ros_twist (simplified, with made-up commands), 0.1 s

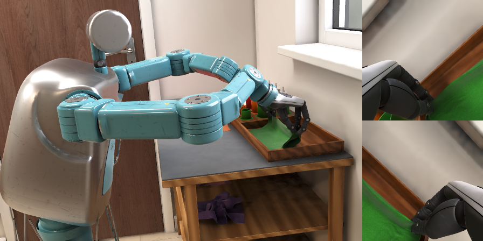R 737 -104 69, 24 2 -97, 97 8 24, 0, tips 15 40 125, 22 50 126, 2 47 124. L 721 96 69, 24 2 -97, -97 -8 -24, 0, tips 15 -40 125, 21 -50 126, 3 -46 123. Base. Camera 359 -1169 442, 4 96 -28, 99 -7 -9

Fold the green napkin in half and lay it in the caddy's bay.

right_twist: {linear: {x: 0.117, y: 0.008, z: -0.041}, angular: {x: 0.02, y: -0.22, z: 0.00}}
right_gripper: {position: 0.000}
right_thumb: {thumb_x: 0.000, thumb_y: 0.000, thumb_z: 0.000}
right_index: {index_x: 0.000, index_y: 0.000, index_z: 0.000}
right_middle: {middle_x: 0.000, middle_y: 0.000, middle_z: 0.000}
left_twist: {linear: {x: 0.117, y: 0.009, z: -0.039}, angular: {x: 0.05, y: -0.29, z: 0.01}}
left_gripper: {position: 0.000}
left_thumb: {thumb_x: 0.000, thumb_y: 0.000, thumb_z: 0.000}
left_index: {index_x: 0.000, index_y: 0.000, index_z: 0.000}
left_middle: {middle_x: 0.000, middle_y: 0.000, middle_z: 0.000}
cmd_vel: {linear: {x: 0.000, y: 0.000}, angular: {z: 0.00}}
